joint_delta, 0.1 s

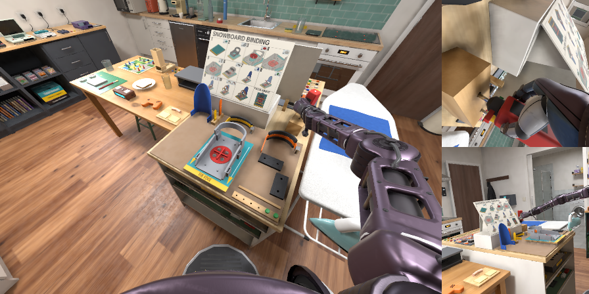R joints 77 42 -101 49 -8 -17 32, 736 -410 140, 61 -71 -35, 76 65 0, 37, tips 13 13 105, 20 63 106, 5 62 105, -8 34 51, -18 34 46. Torso joints 716. Base. Head 0 50. Camera 129 -2 572, 64 0 -77, 0 -100 0

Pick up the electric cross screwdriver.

R503504497507504499498485t502528492i499485497m500485495r500500498l500500499 B500500500
